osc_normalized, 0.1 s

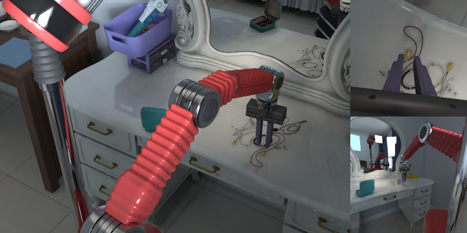R 586 440 837, 0 0 -100, -78 63 0, 21. Camera 43 -837 2037, 14 77 -62, 98 -20 -4

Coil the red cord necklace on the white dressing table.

[0.000, -0.001, -0.045, 0.000, 0.000, 0.000, 0.67]
